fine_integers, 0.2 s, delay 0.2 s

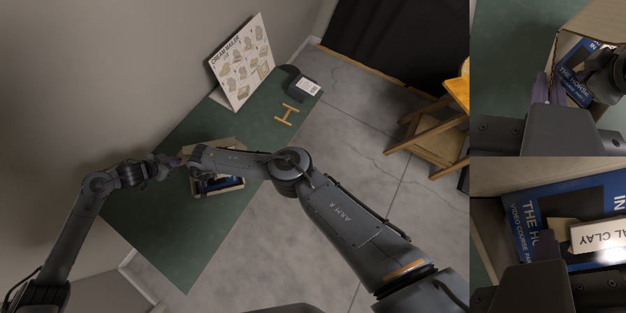R 480 82 47, 21 1 -98, 8 -100 0, 0. L 517 183 174, 45 -50 -74, -76 -65 -3, 6. Base. Head -8 68. Camera 216 -8 885, 37 -5 -93, -14 -99 0
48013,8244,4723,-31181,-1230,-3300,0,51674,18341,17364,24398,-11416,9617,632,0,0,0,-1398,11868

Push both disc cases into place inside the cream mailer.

47657,9022,4346,-31174,-1233,-3298,0,51638,18303,17562,24329,-11427,9652,0,0,-5,0,-1393,11868
